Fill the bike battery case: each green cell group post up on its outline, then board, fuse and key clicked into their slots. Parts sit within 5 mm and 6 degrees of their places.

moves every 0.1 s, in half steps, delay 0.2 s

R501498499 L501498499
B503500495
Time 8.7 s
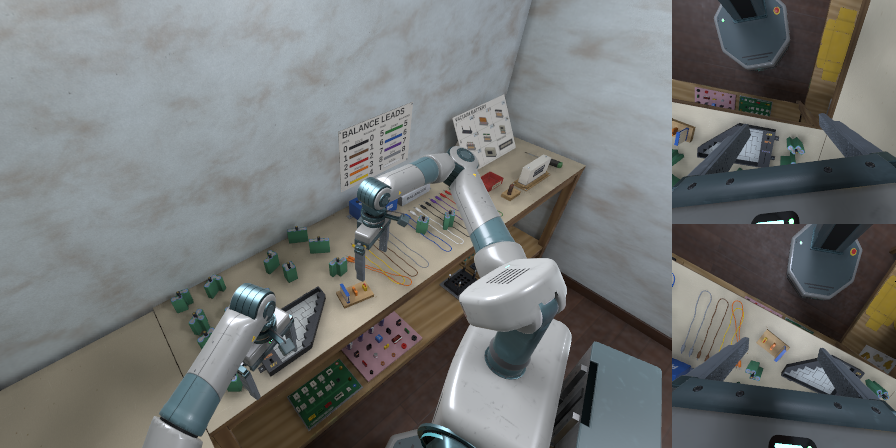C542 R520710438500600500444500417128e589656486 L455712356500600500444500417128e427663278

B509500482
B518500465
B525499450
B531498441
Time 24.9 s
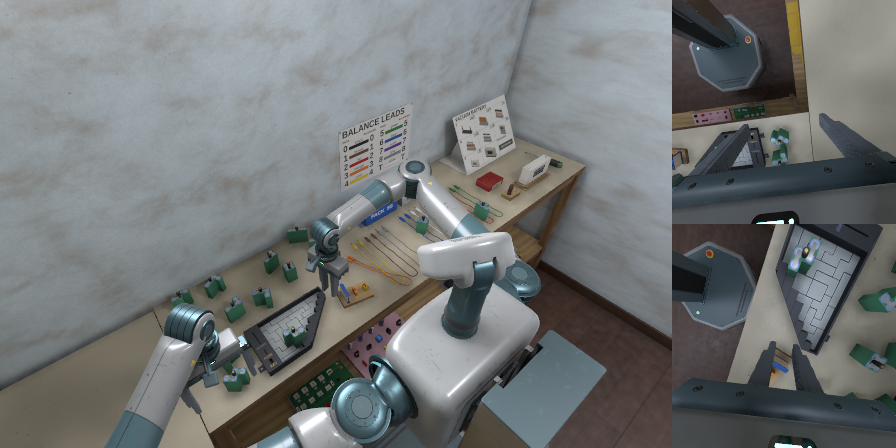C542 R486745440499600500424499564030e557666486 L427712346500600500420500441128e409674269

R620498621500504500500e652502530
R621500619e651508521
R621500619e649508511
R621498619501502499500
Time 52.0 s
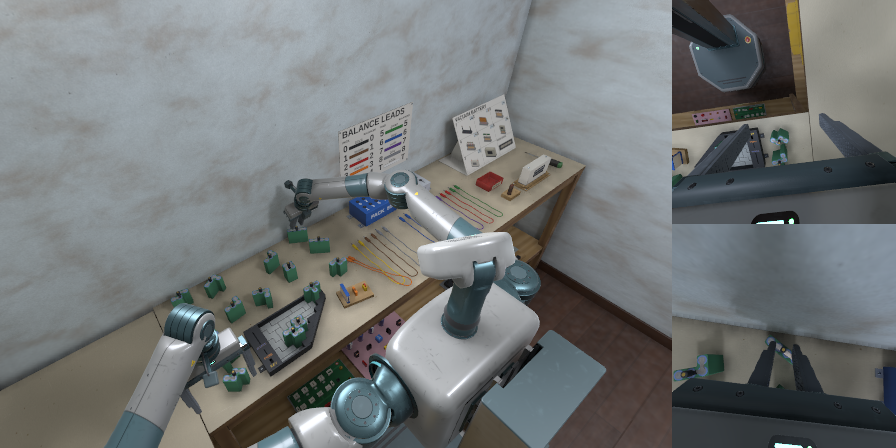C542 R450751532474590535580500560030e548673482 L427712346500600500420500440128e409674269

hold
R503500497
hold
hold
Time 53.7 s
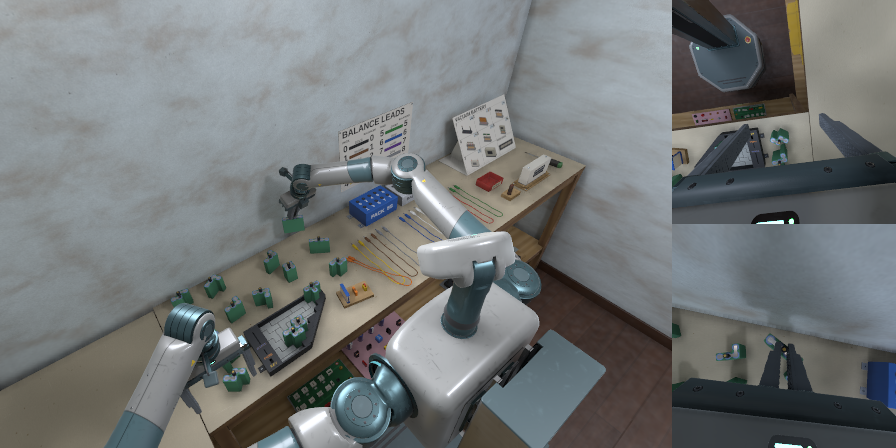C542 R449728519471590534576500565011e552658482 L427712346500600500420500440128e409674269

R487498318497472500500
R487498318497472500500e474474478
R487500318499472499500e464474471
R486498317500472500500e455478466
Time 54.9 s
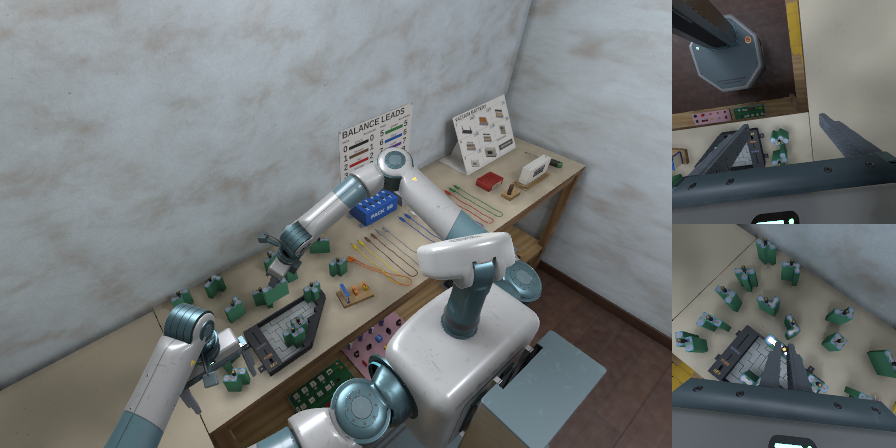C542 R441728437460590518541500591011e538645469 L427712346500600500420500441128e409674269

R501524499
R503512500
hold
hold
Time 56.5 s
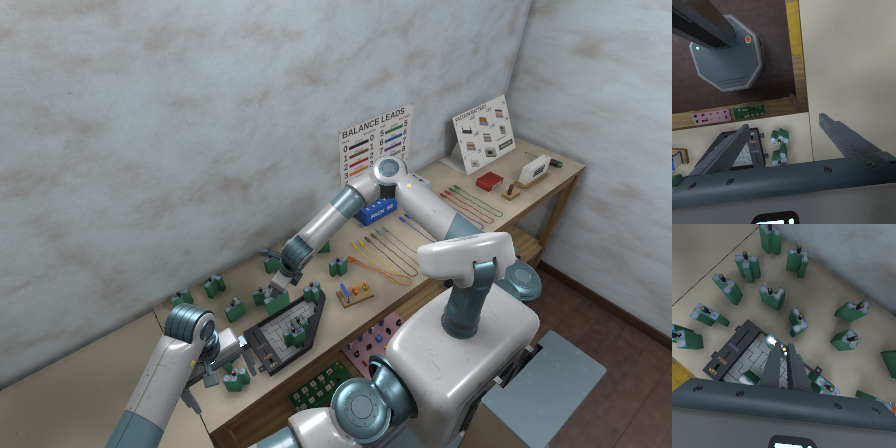C542 R441740435460590518540500592011e534652469 L427712346500600500420500441128e409674269

R503548500e484534496
R503528500e493520499
hold
hold
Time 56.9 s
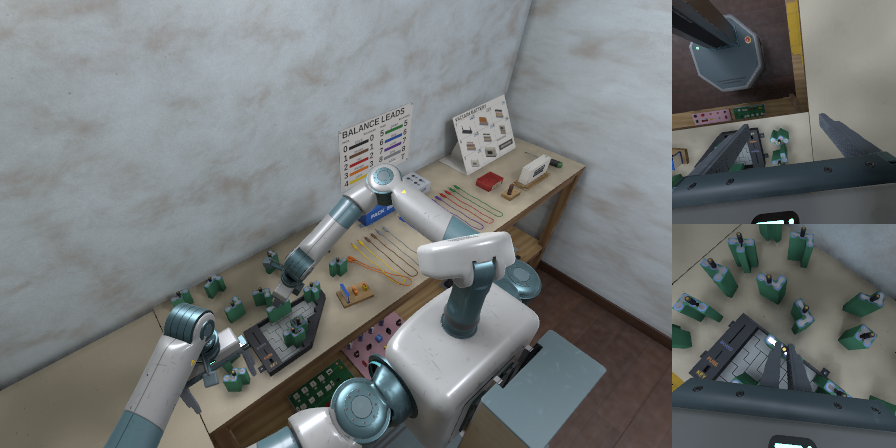C542 R441750435460590518540500592011e532659469 L427712346500600500420500441128e409674269

hold
R503500500500500500510
R503500500500500500509
hold
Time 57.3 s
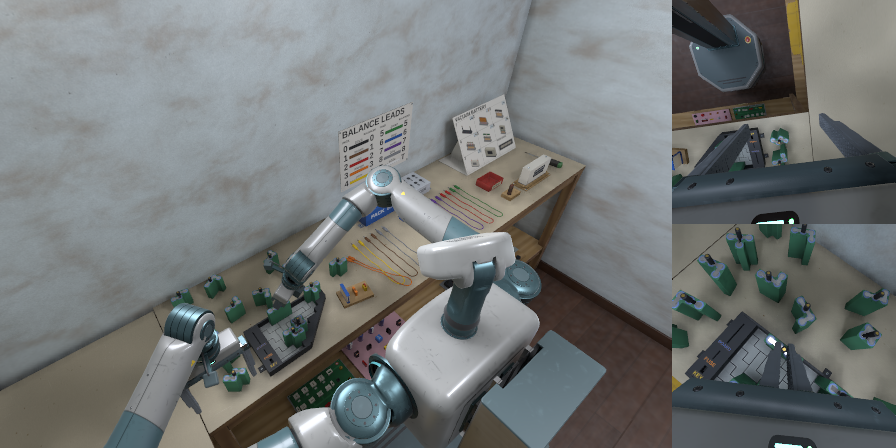C542 R441753435460590518540500592011e532660469 L427712346500600500420500440128e409674269

hold
R503494500
R503480500
R503462500
R503448503
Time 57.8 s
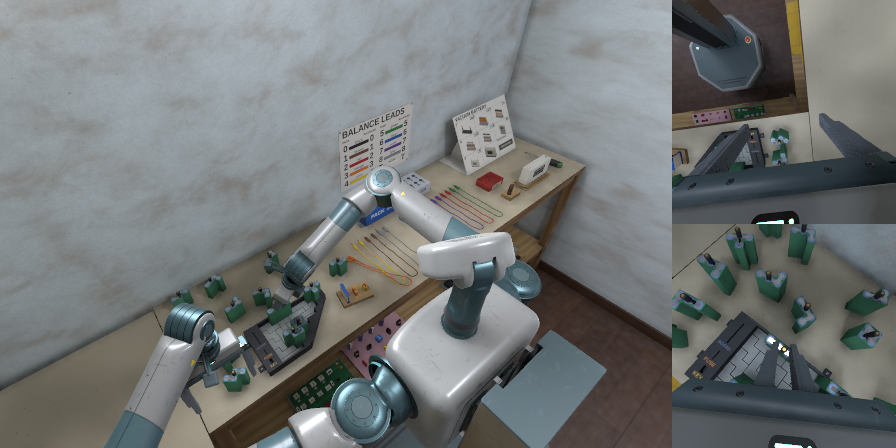C542 R441753435460590518540500592020e532660469 L427712346500600500420500441128e409674269

R505444510500500497510
R507458534495502490500
R511476565491504483500
R515490601488506475500
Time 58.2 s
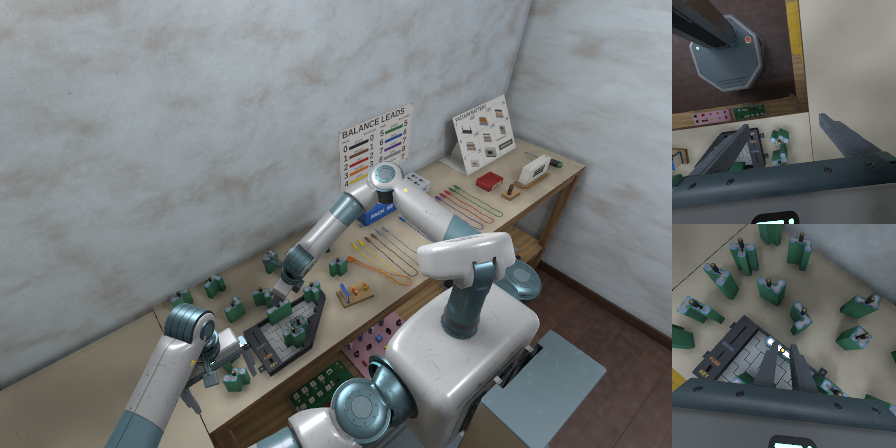C542 R441746436460590518540500592030e534656469 L427712346500600500420500441128e409674269

R517496628485508469500
R519498644482508464500
R519500644480508462500
R518506635482506467500
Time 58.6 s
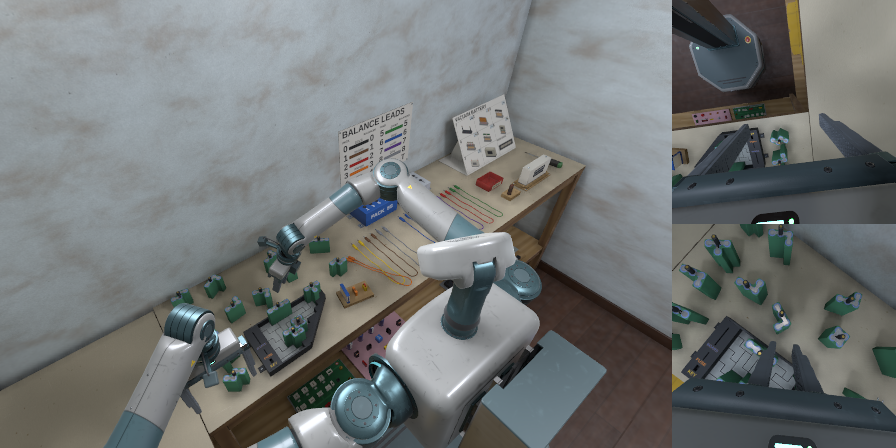C542 R443743451473595513543500590030e537656473 L427712346500600500420500441128e408674269

R518516618485506469500
R514524587489504479500
R510528553494504486500
R506522525
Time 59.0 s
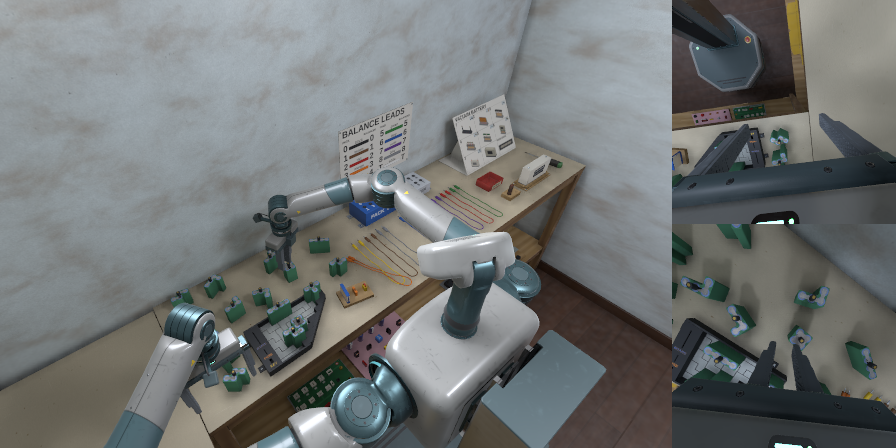C542 R445744474494600503547501588030e534664472 L427712346500600500420500440128e409674269

hold
hold
hold
R503498500
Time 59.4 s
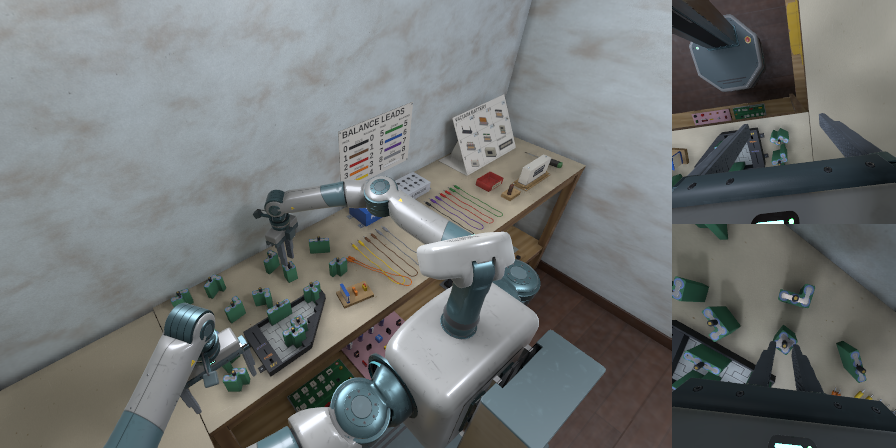C542 R446748481500600499548501587030e531670470 L427712346500600500420500441128e409674269

hold
R503508500
R503528500
R504540498
R503534500501498501500
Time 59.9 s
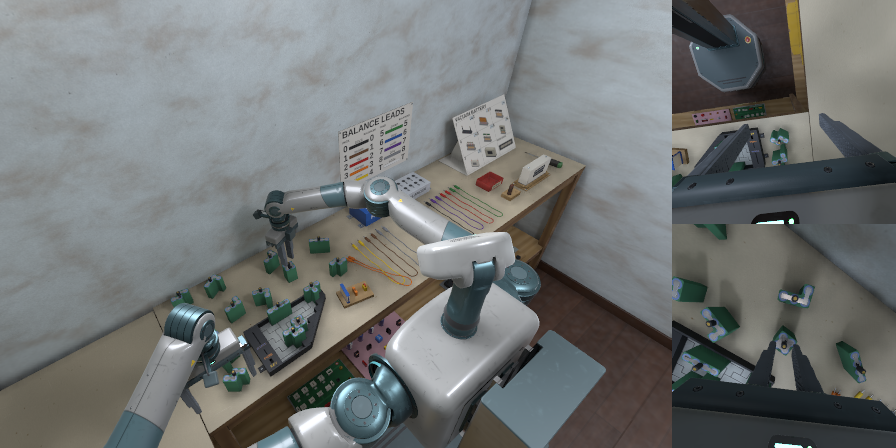C542 R446749481500600500548500587030e530670470 L427712346500600500420500441128e409674269

R503520500501498501470
hold
R504502498500500500500
hold
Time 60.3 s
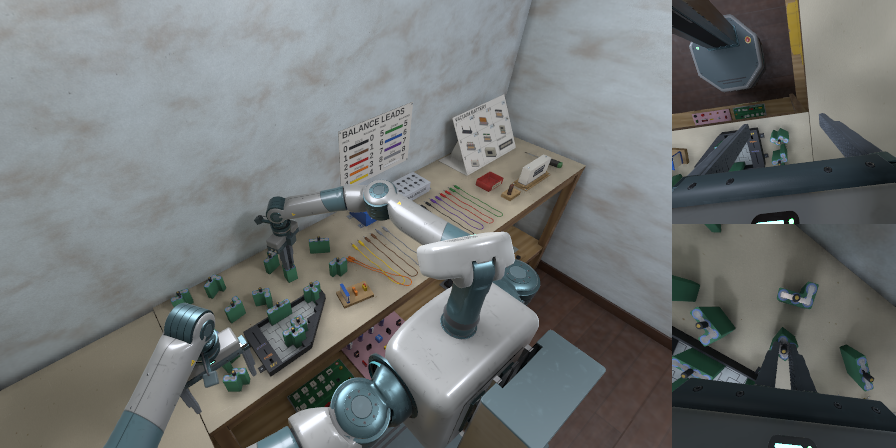C542 R446755481500600500548500588011e530673470 L427712346500600500420500441128e409674269

R504490498
R504470498
R504438498
R503402497
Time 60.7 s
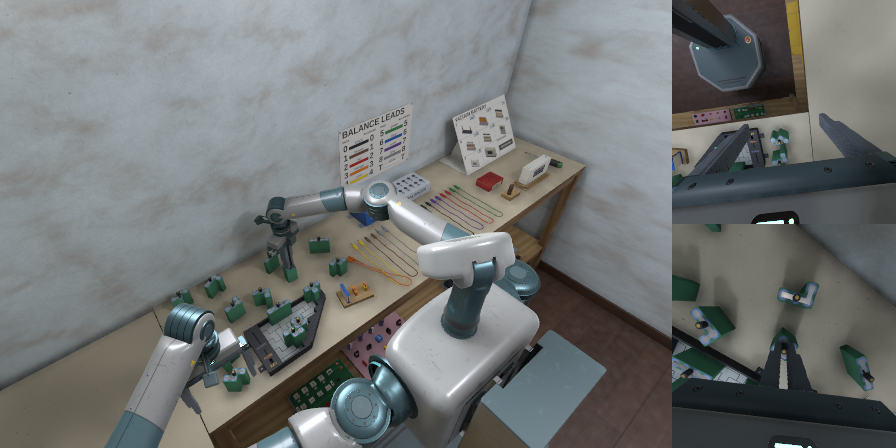C542 R446755481500600500548500588011e530673470 L427712346500600500420500440128e409674269

R505384486
R507382466
R512402432500498500500
R518434396500496500500
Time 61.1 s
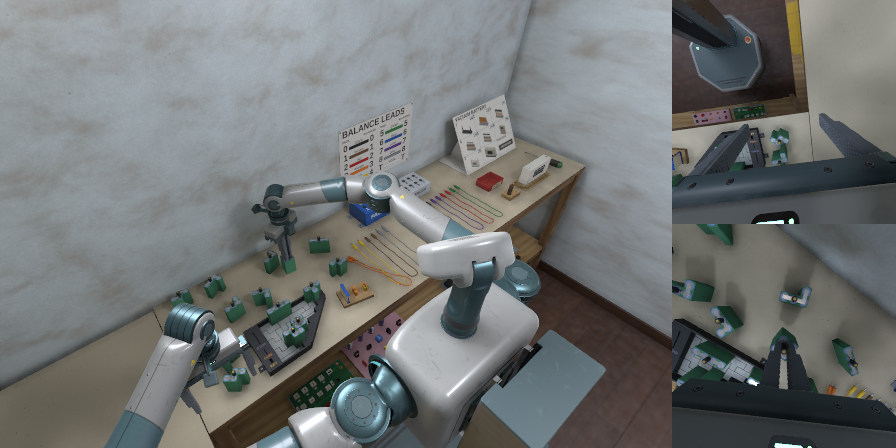C542 R446742481500600500548500588011e531666470 L427712346500600500420500441128e409674269

R521464366499492499500e505456491
R525484348499492499500e501462487
R526494341499492499500e489466479
R525498339499492499500
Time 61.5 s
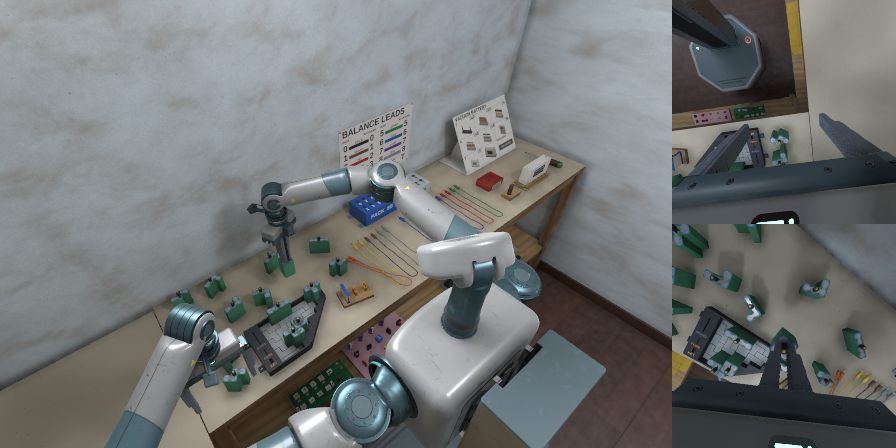C542 R449729463500600501545499589011e534655469 L427712346500600500420500440128e409674269

R524498352
R519498375497494500500
R516504410
R511512447
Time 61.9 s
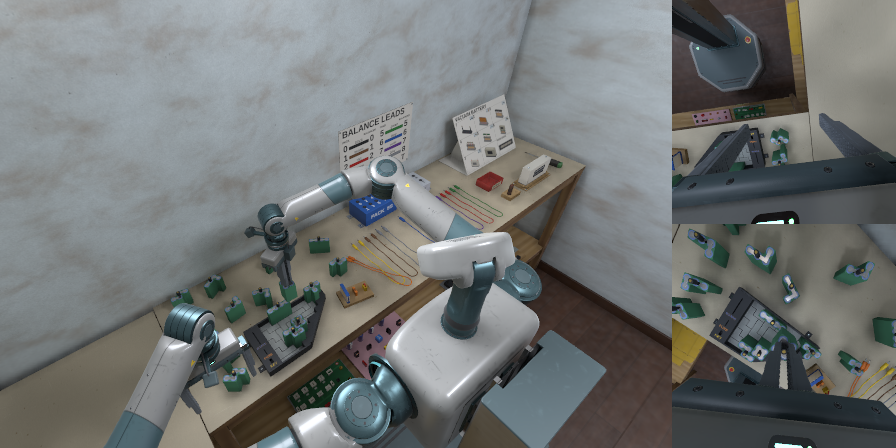C542 R452729437500600501542499591011e532649466 L427712346500600500420500441128e409674269

R506522476
R504530493
R504528498
R503516500
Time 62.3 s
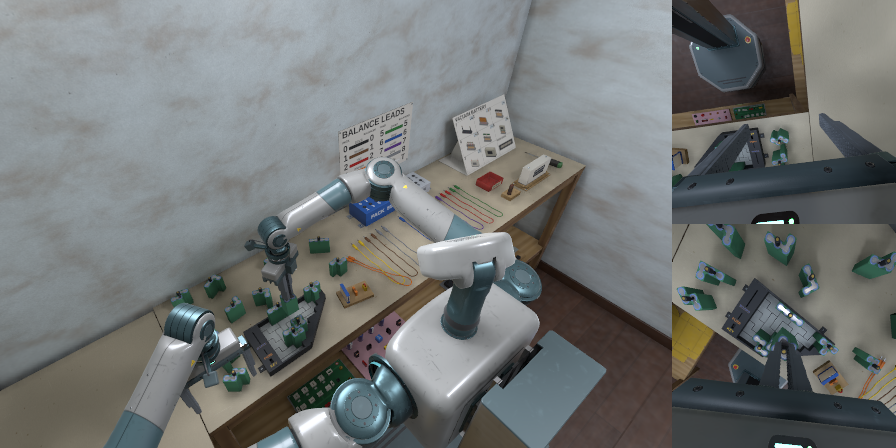C542 R453731428500600500540500591011e530649463 L427712346500600500420500441128e408674269

hold
hold
hold
hold
R503508500501498501500
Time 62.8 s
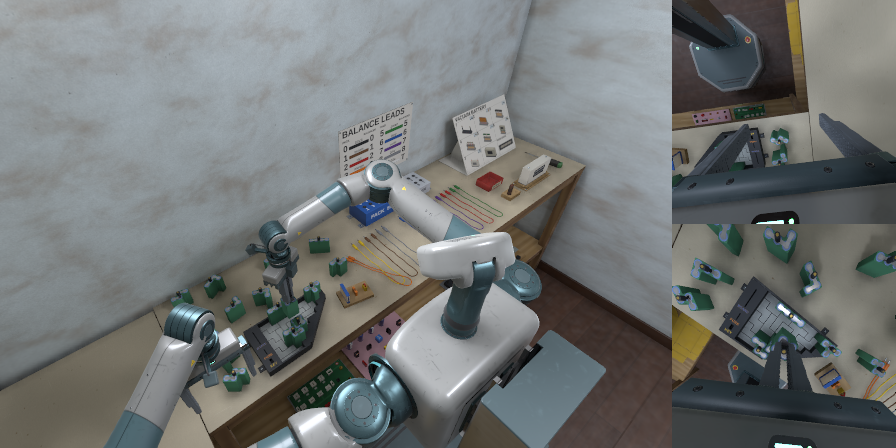C542 R453735428500600500540500591011e529651464 L427712346500600500420500441128e409674269

R503522500
R503540500
R503554500
R503568500
R503570500
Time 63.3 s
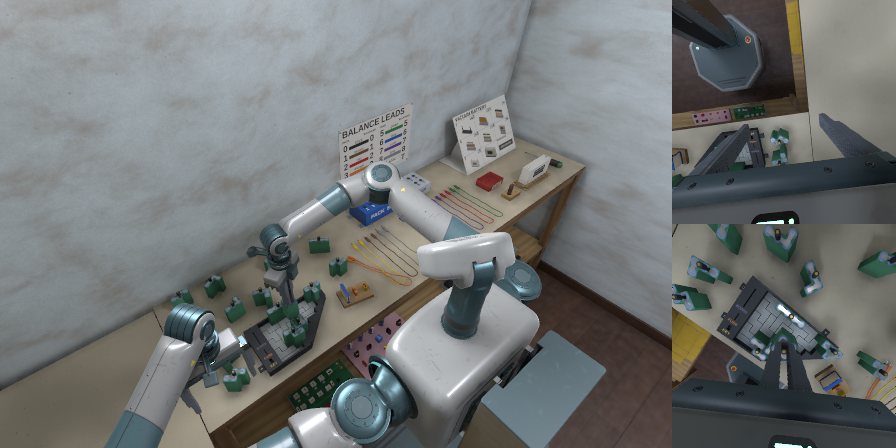C542 R453738428500600500540500592011e529653464 L427712346500600500420500440128e409674269

R503564500
R501548499
R503528500
hold
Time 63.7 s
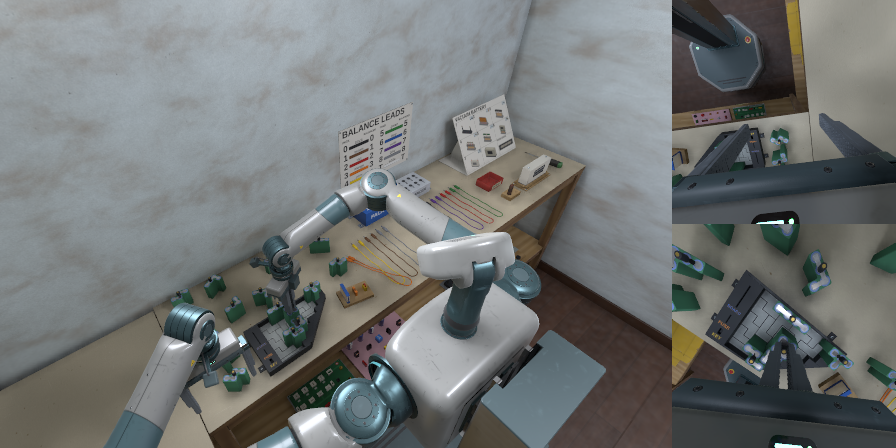C542 R453750428500600500540500592011e527660465 L427712346500600500420500441128e409674269

R503502497
hold
hold
R503500500500500500510
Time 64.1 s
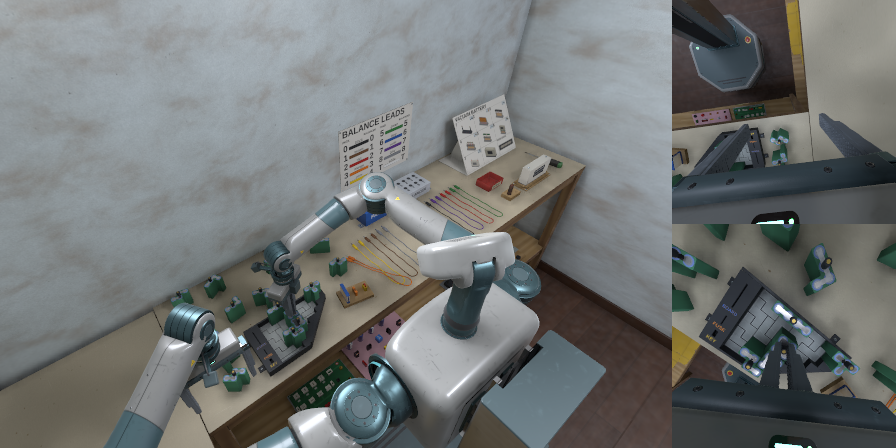C542 R453754428500600500540500592011e526662465 L427712346500600500420500441128e409674269

R503500500500500500509
hold
hold
R503486500
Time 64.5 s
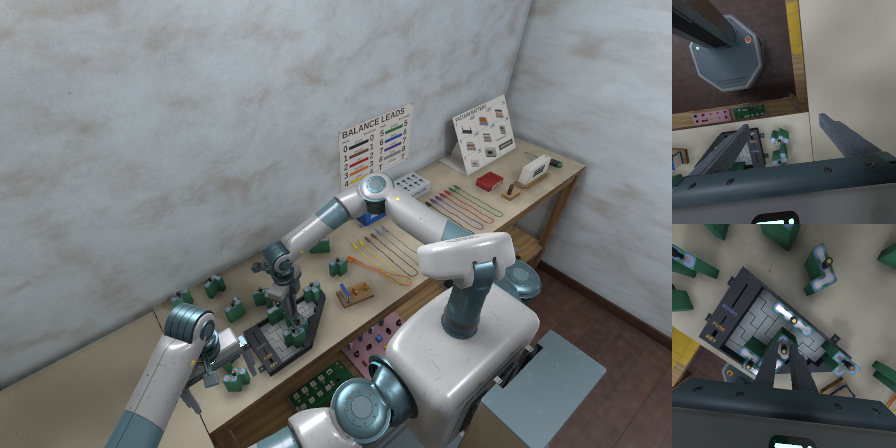C542 R453754428500600500540500592020e526662465 L427712346500600500420500441128e409674269

R503468500
R504452504
R505446510
R511456535500500500510
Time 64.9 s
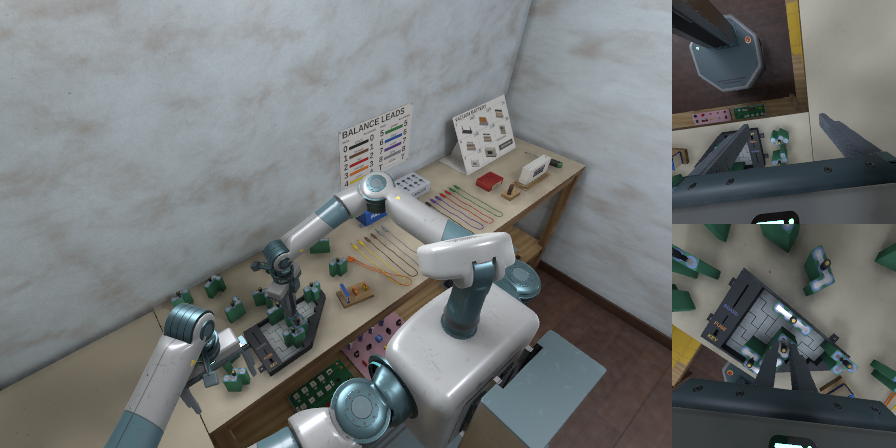C542 R453751428500600500540500592020e526661465 L427712346500600500420500440128e409674269

R519472573500502500500
R529488615
R537494647500504500500
R542498666500504500500e573510557
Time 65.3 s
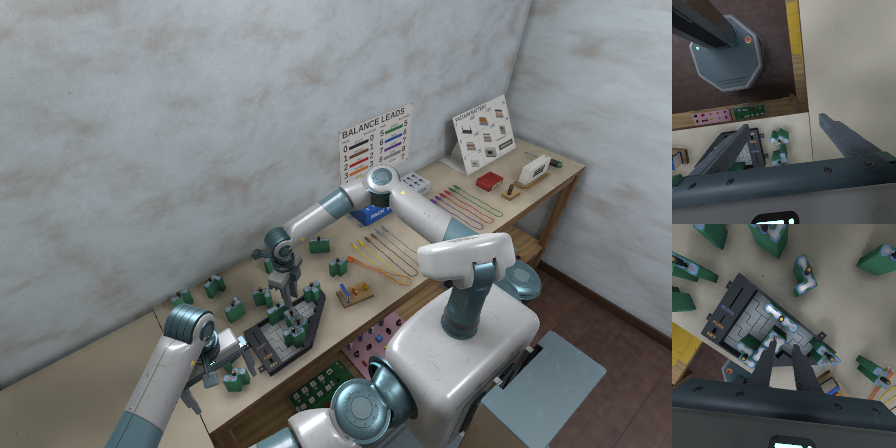C542 R455745435500600501540500592030e530657467 L427712345500600500420500441128e409674269

R545498671500504500500
R544498673500504500500
R544498673500504500500
R544498673500504500500
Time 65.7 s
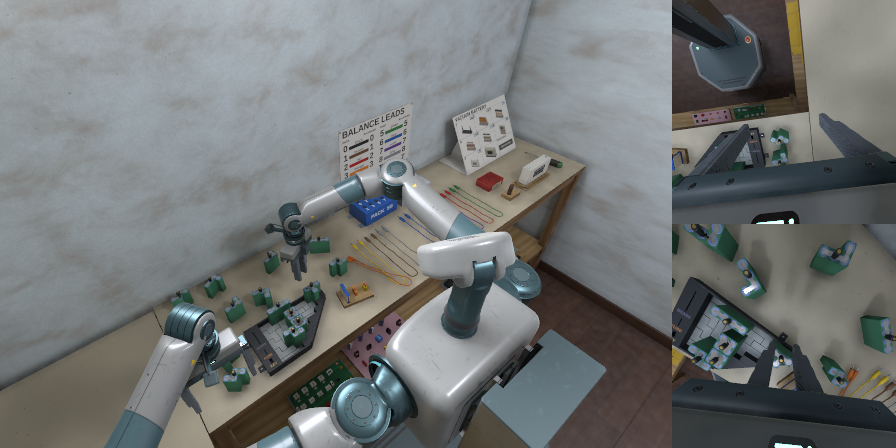C542 R461745463500600500542500591030e542659477 L427711346500600500420500441128e409674269

R545498674
R542500668503504500500
R540504659503504500500
R534512631503504500500
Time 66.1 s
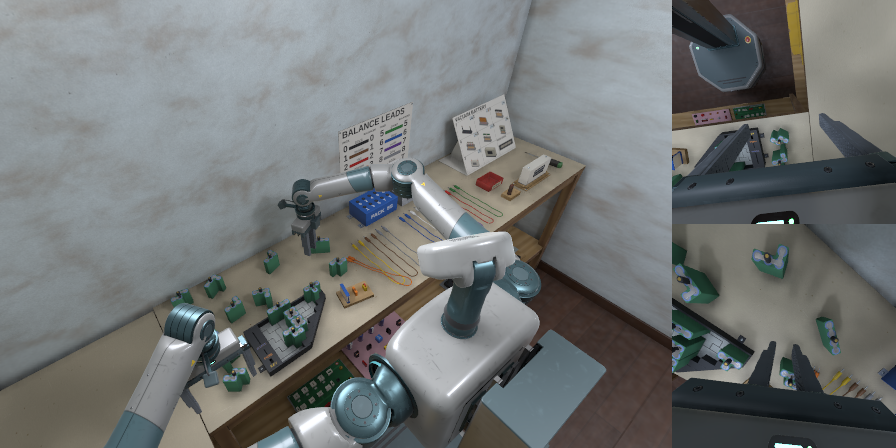C542 R468745492500600499544501590030e552663483 L427712346500600500420500440128e409674269

R524520588
R514522549
R505514521
hold
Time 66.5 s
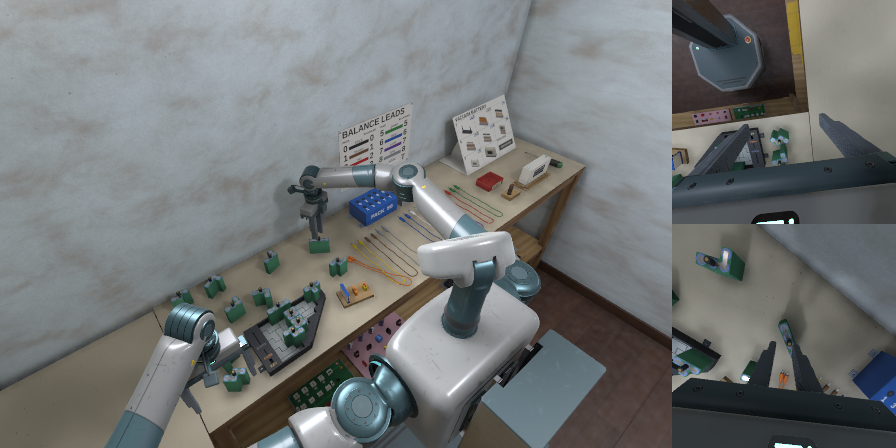C542 R474747513500600499546501589030e554668485 L427712346500600500420500441128e409674269

hold
R503498500
hold
R504500498
R504518498
R503536497
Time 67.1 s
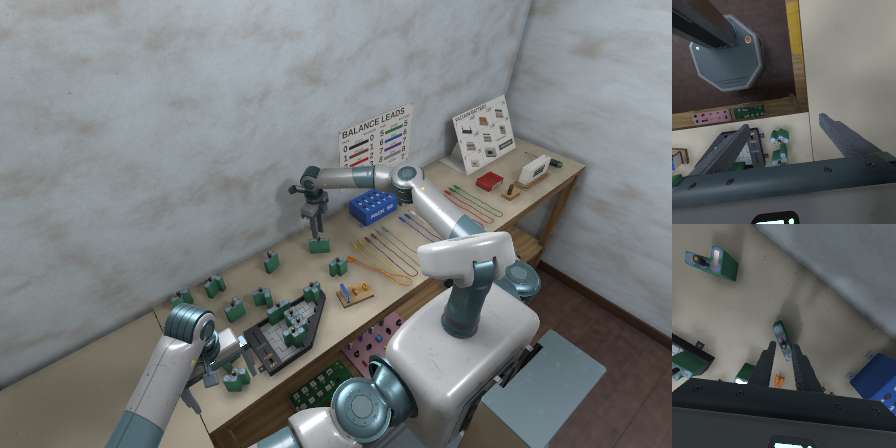C542 R474749515500600500546500589030e553670485 L427712346500600500420500441128e409674269

R503540497
R501530499499500501470
hold
R503506500
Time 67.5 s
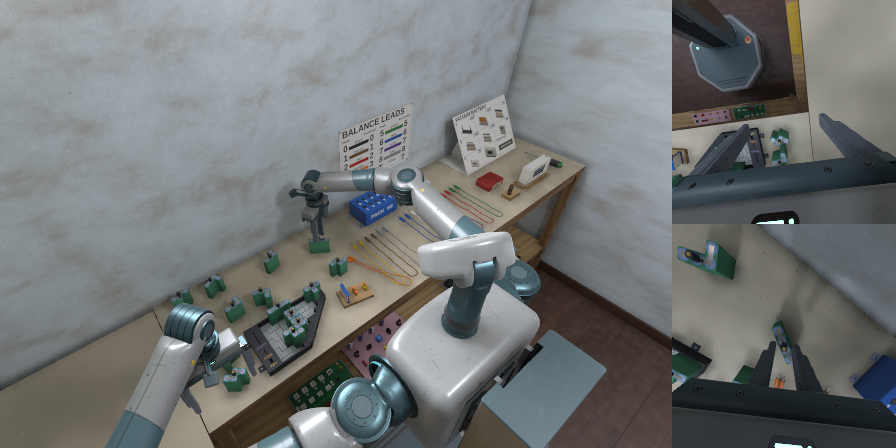C542 R474753515500600500546500589030e553672485 L427712346500600500420500441128e409674269

hold
R503502500
R504484498
R504458498
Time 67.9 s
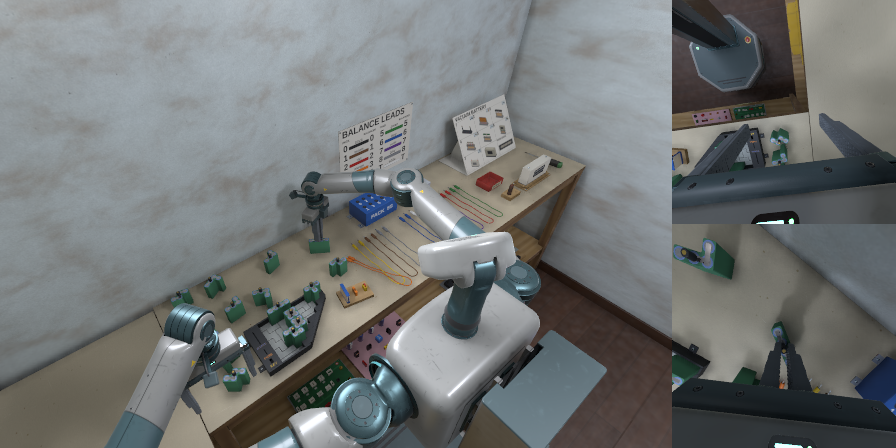C542 R474754515500600500546500589011e553673485 L427711345500600500420500440128e409674269

R503416497
R503384491
R499376469500496500500e497430489
R494390442501492499500e500430486
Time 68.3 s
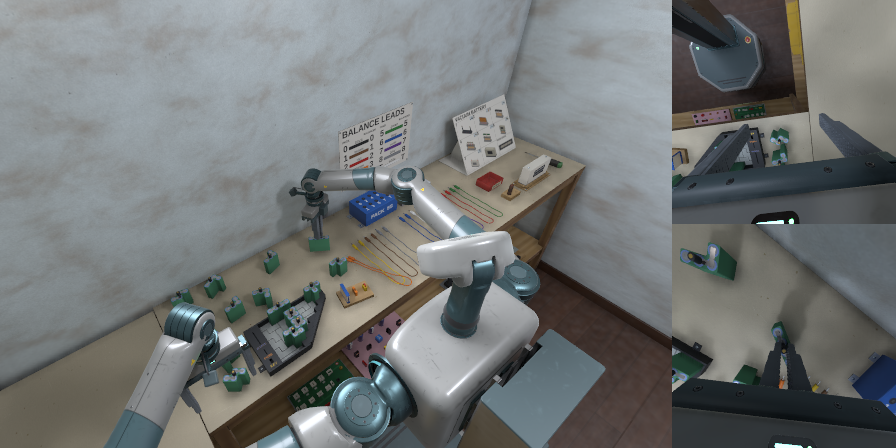C542 R474749515500600500546500589011e554670485 L427712346500600500420500441128e409674269

R487424403501486499500e501442487
R483456369500482500500e497454489
R480482346500478500500e490470488
R478492337497476500500e480476484
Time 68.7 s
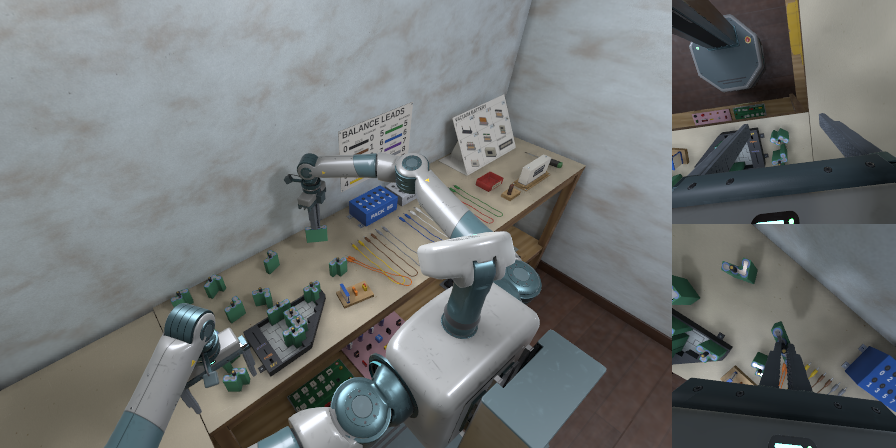C542 R472731507500600501542500591011e555658484 L427711346500600500420500440128e409674269

R478496331497474500500e468482478
R476496330497474500500
R476498330499476499500
R476498330500476500500
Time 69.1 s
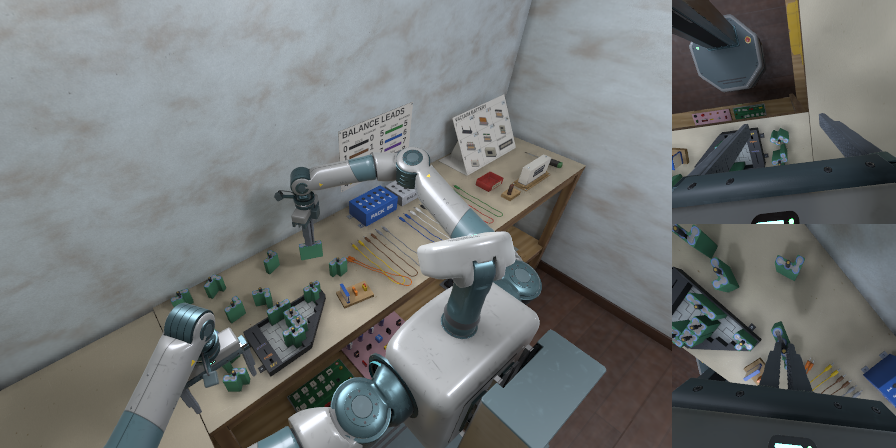C542 R468729480500600501530499596011e553652481 L427711346500600500420500440128e409674269

R476498330500476500500
R476496330499476501500
R478496331497476500500
R476498332497476500500
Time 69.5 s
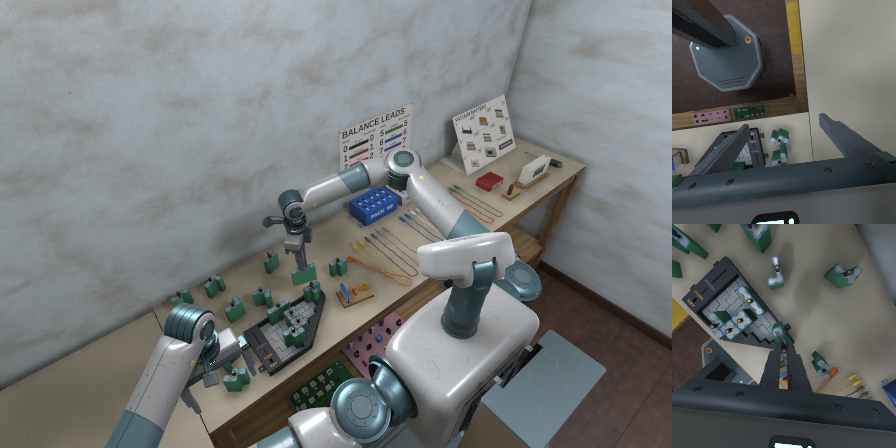C542 R463729451500600501516499599011e544649475 L427712346500600500420500440128e409674269

R476498332500474500500
R476498335500476500500
R481498353500478500500
R486498380499482501500e443494433
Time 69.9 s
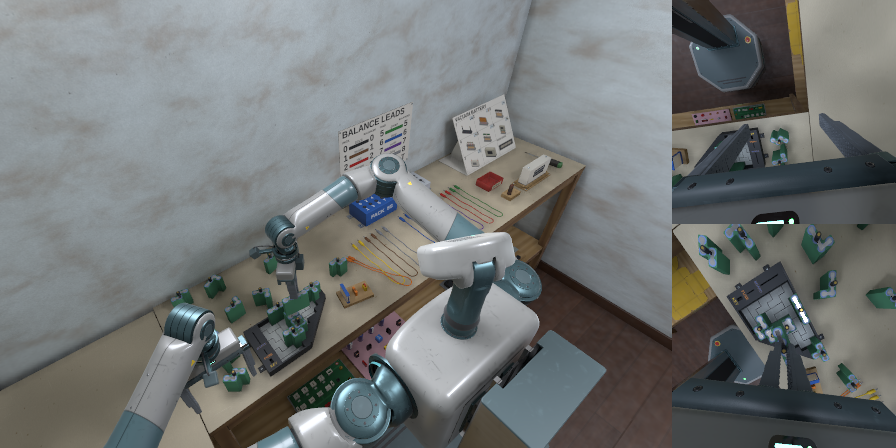C542 R458729423500600500501500600011e531648464 L427712346500600500420500441128e409674269

R492506424
R497514459499494501500
R499526483
R501530496
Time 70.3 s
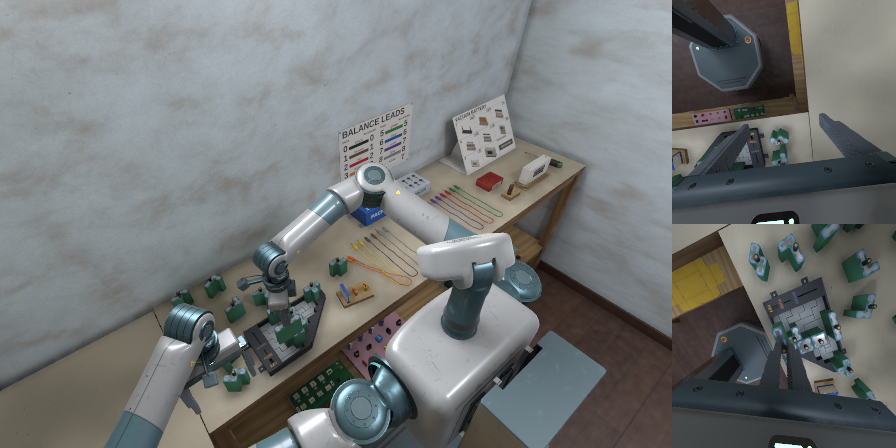C542 R455729401500600501490499599011e521646453 L427712345500600500420500441128e408674269

R501522499
R504512498
R504502498
hold
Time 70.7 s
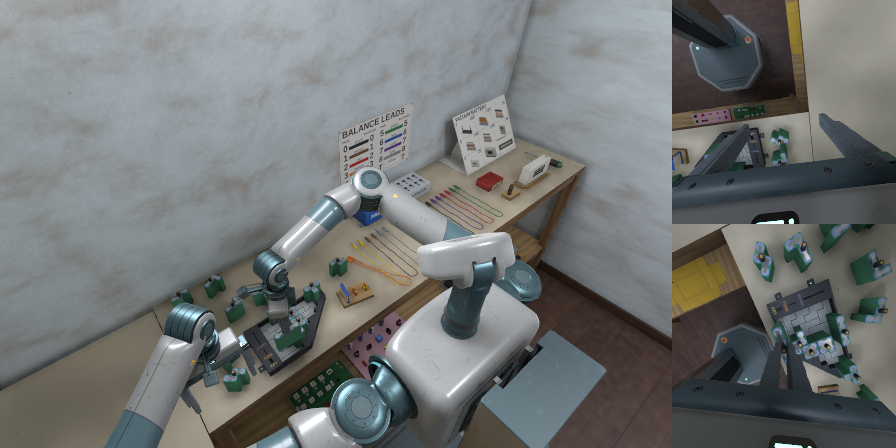C542 R454734399500600500489500599011e519649452 L427712346500600500420500441128e408674269

hold
hold
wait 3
R503506500
R503516500
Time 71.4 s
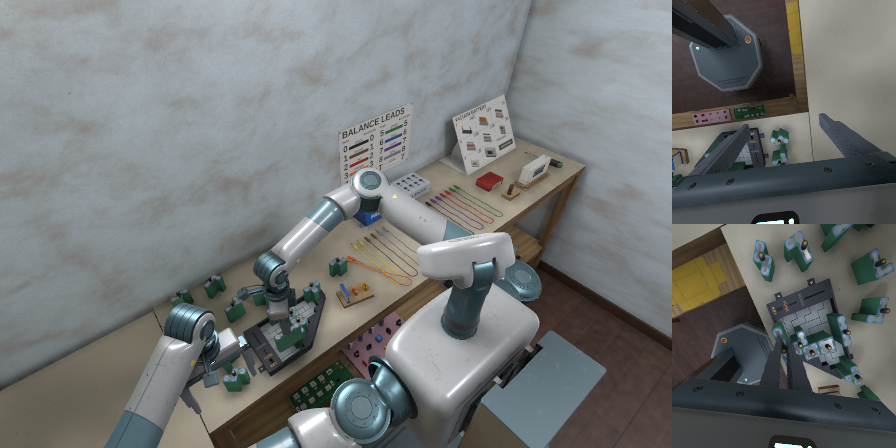C542 R455735399500600500489500599011e519649452 L427712346500600500420500440128e408674269

R501536499
R501552499
R503566500
R503570500
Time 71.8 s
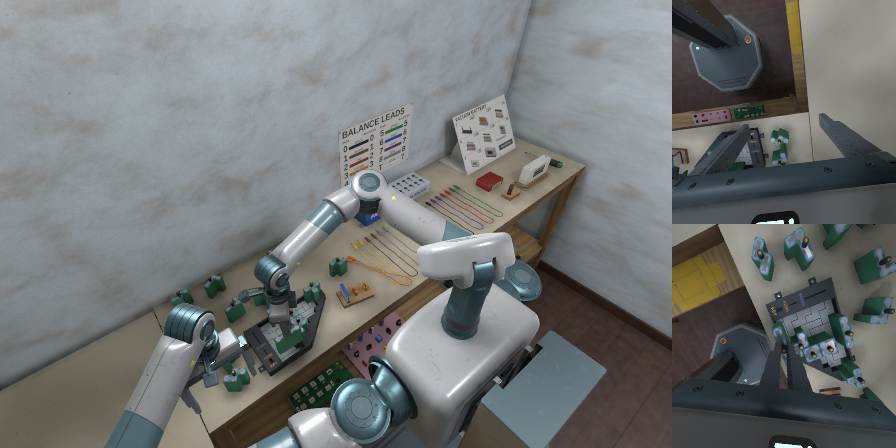C542 R454739399500600500489500599011e519651452 L427712346500600500420500441128e408674269

R503562500
R503548500
R503528500
hold
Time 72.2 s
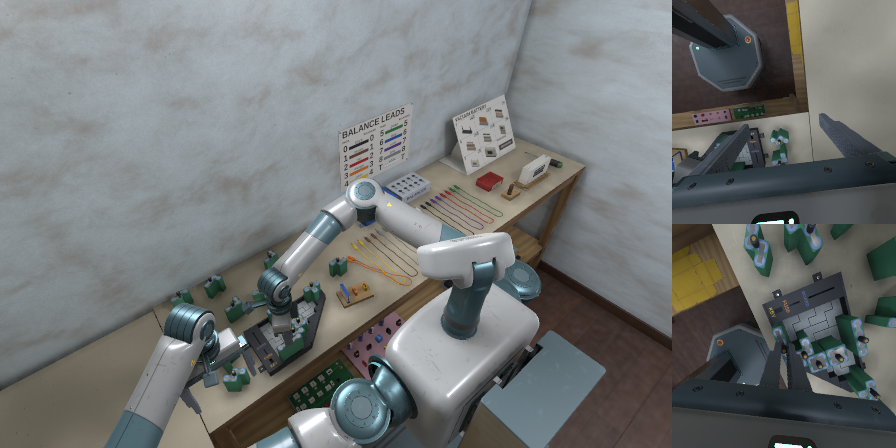C542 R454749399500600500489500599011e517658452 L427712346500600500420500440128e408674269

hold
hold
R503500500500500500510
R503500500499500499509
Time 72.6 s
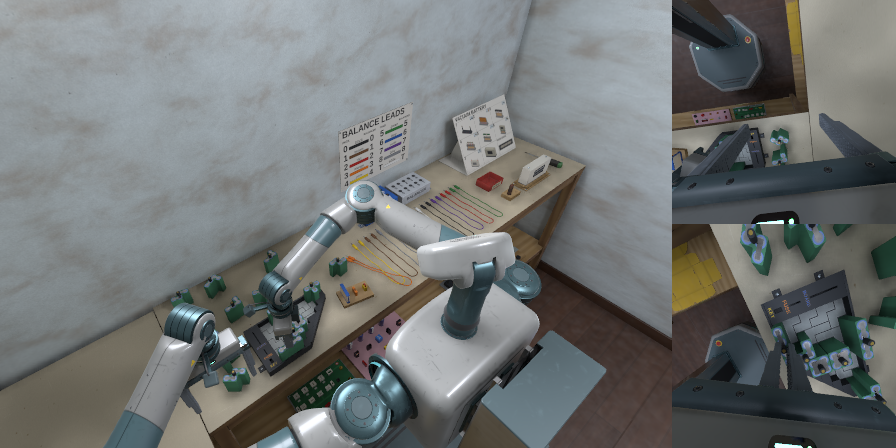C542 R454753399500600500489500599011e516660452 L427711346500600500420500441128e408674269

hold
hold
hold
hold
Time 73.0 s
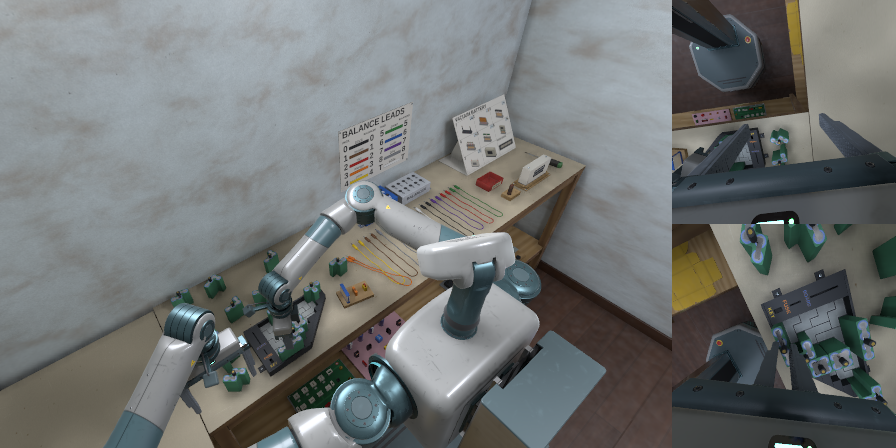C542 R454753399500600500489500599020e516661452 L427712346500600500420500440128e408674269

R503476500 L502514504500500500460
R503452500 L498532514500498500460
R503416500 L490564534500496500460
R507394501500500500540 L482590554501494501460
R520386514 L475612573501490501460
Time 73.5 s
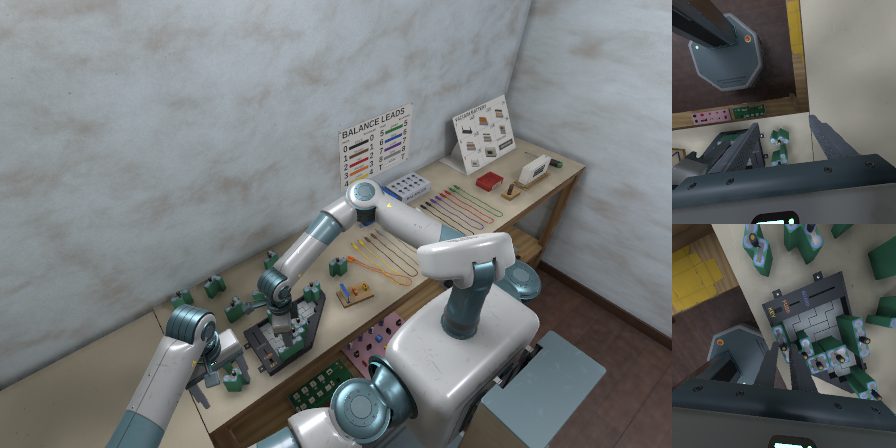C542 R454749399500600500489500599020e516659452 L426715347500600500420500440088e408675269

R542400528 L470620584501490501477
R575432554500500500500 L468612590501488501500e468526575
R606462577 L468594593501488501500e470522579
R627484592 L469564589501488501500
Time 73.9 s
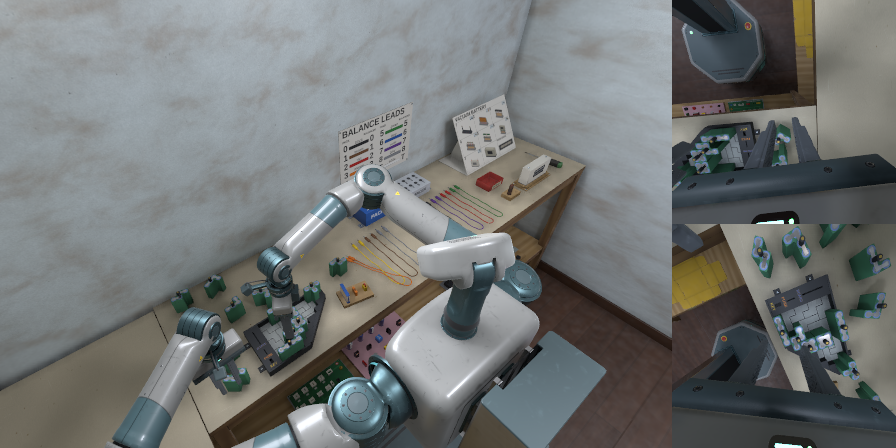C542 R458731402500600500489500599060e521649455 L422734359501600500423500436030e405678276

R638494599e625486595 L473542579503490503500
R642498600e633492592 L481528559
R642500600e641496586 L488526536501496501500
R640500602e651502579 L495518517
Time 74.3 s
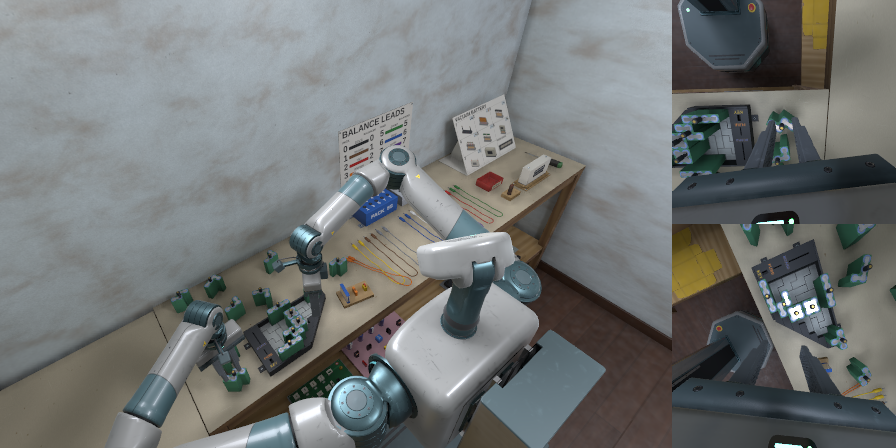C542 R479728418499600500489500599060e540644470 L416745374501600500427500431030e400681289

R640500602
R640500602
R642500603
R642502603501500499500e678522538
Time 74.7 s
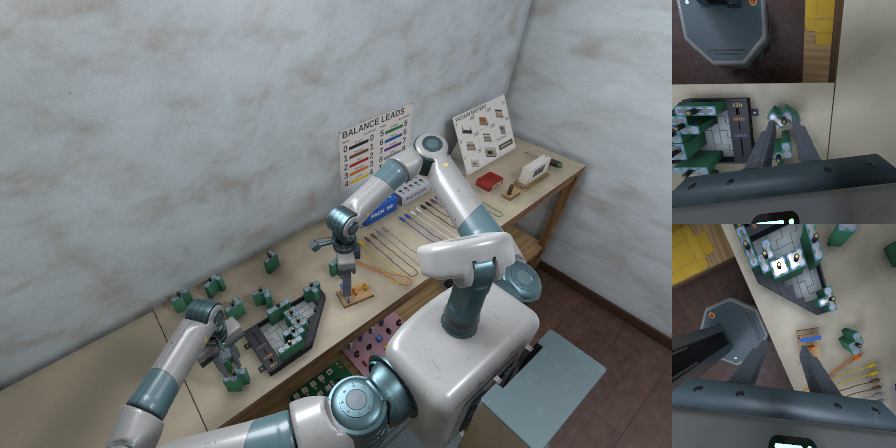C542 R502728435499600500489500599060e565643483 L415748377501600500428500430030e399683293

R642502603e682526525
R640500602e686530512
R640500602e684538500
R640500602e685544487
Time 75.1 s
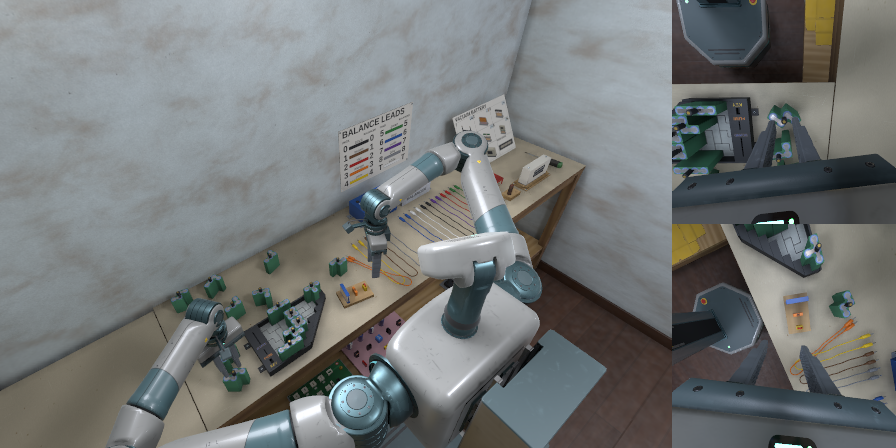C542 R526728452499600500489500599060e596647491 L415748377500600500428500430030e399683293

R642500603e679548473
R640500602e670550462
R638500602e657552453
R630500595e636548449
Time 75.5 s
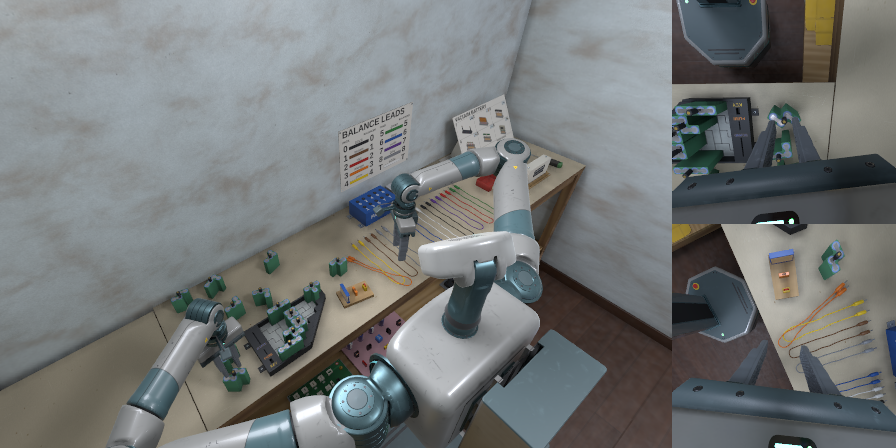C542 R549728469499600500489500599060e628653489 L415748377500600500428500430030e400683293

R617500585
R588500564
R557500542
R528500520
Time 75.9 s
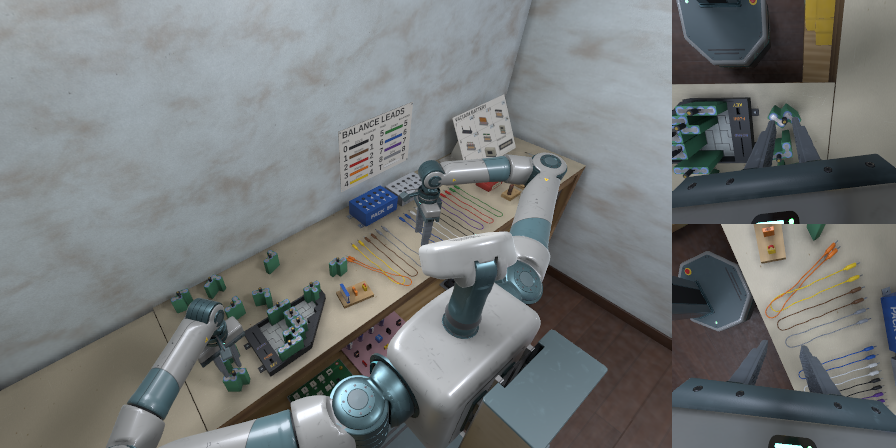C542 R568728483499600500489500599060e654662480 L415748377500600500428500430030e399683293

hold
hold
hold
hold
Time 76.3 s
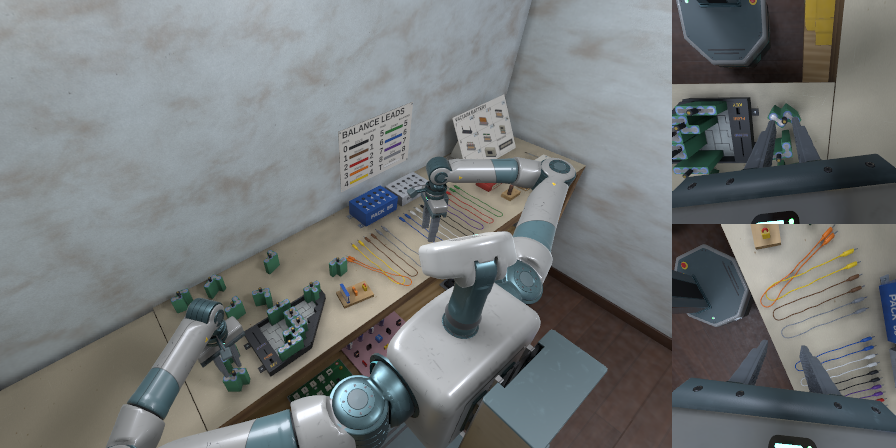C542 R575729489500600500489500599060e660665477 L415748377500600500428500430030e399683293

hold
hold
R499498499
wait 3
L500520497
